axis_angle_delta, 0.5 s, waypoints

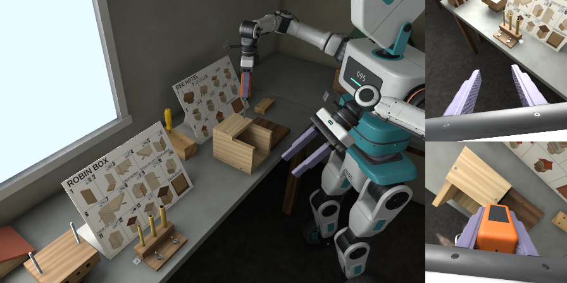R 473 -262 286, 1 0 -100, -36 -93 0, 42. L 515 281 356, 71 0 -71, 0 -100 0, 59. Base. Camera 890 928 985, -18 -77 -61, -97 23 -1

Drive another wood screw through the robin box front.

right position: -0.1 0.0 -1.2; rotation: 0.24 0.77 -0.59 0.9; gripper: 3.2
left position: 0.1 -0.1 -0.1; rotation: 0.39 0.92 0.04 0.1
base: 0.0 0.0 0.0
